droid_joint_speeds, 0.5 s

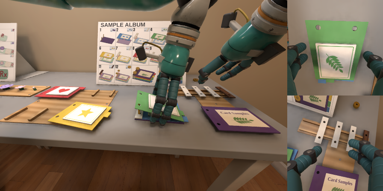R joints 83 75 -77 135 -132 78 -17, 464 -226 93, 59 -7 -80, 16 -96 21, 50, tips 0 -34 146, 12 33 147, -12 33 147. L joints 93 14 -73 81 78 -102 -102, 420 -53 36, 3 23 -97, 99 -10 1, 107, tips 0 63 145, 12 -61 147, -12 -61 147. Torso joints 472. Base. Head -3 30. Camera 198 -5 188, 87 -4 -50, -5 -100 0

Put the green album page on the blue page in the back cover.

[0.00, 0.00, 0.00, 0.00, 0.00, 0.00, 0.00, 0.61, 0.000, 0.000, 0.000, 0.000, 0.000, 0.000, 0.000, 0.000, 0.000, 0.12, -0.07, -0.13, -0.09, 0.09, -0.02, 0.06, 0.15, 0.000, 0.000, 0.000, 0.000, 0.000, 0.000, 0.000, 0.000, 0.000, -0.001, 0.000, 0.000, 0.000, 0.00, 0.00]
